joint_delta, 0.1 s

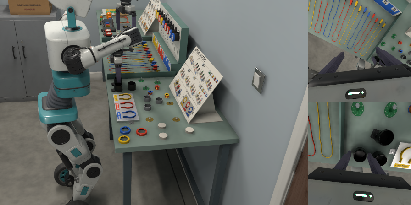R joints 107 -9 -110 94 106 -67 105, 330 101 28, 0 0 -100, -15 -99 0, 66. L joints 145 50 -127 94 -57 97 -116, 434 314 272, -1 0 -100, 50 -87 0, 128. Torso joints 343. Base. Camera -80 -1683 937, 30 81 -50, 95 -32 5

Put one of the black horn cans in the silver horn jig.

R500500500500500500500460
